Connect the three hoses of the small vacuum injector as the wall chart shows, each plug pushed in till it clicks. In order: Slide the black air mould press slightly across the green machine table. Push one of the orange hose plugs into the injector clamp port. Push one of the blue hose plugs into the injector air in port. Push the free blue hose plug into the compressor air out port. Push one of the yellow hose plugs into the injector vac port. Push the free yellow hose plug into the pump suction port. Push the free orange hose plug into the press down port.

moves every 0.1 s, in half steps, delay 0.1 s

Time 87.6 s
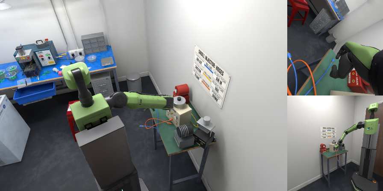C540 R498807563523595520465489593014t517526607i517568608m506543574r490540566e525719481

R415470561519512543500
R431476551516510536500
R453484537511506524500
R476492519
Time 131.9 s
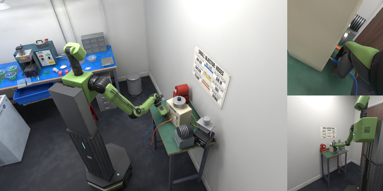C540 R530826549517598505551495414002t518534606i518558608m507545562r490544556e465767511

R495500497t503520488i505480485
R497502495t502515491i504484488m500501499r500500499
R498506492t501511495i503487492m500501498r500500498
R500508492500500500500t501509496i502489493m500500499r500500499
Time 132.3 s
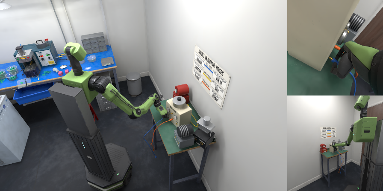C540 R530826549518598504551495414002t519534606i518558607m507546562r490544555e465767510

R501508494
Rm500500501r500500501
R500502498
hold
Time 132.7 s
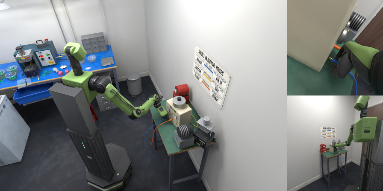C540 R530828548518598504551495414003t519534606i518558607m507545562r490544555e465767509

R500500500
hold
hold
hold
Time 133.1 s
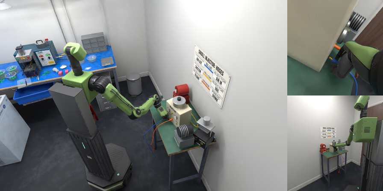C540 R530828548518598504551495414003t519534606i518558607m507546562r490544555e465767509

hold
hold
hold
hold
